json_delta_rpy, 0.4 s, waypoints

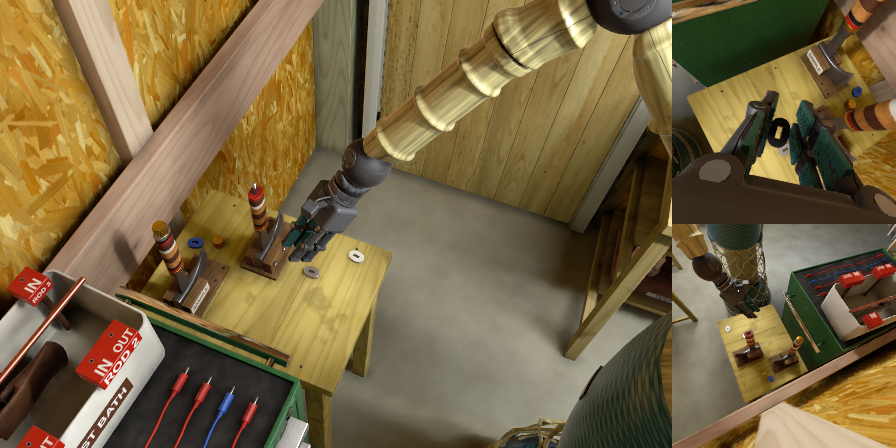R 751 78 203, 26 52 -82, 90 -44 0, 25. Camera 285 525 1215, 36 -43 -82, -76 -65 0

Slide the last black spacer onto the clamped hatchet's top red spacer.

{"arm": {"position": {"x": 64.4, "y": 3.3, "z": 87.8}, "rotation": {"roll": 0.4, "pitch": -0.2, "yaw": 25.4}, "grip": 0.17}}
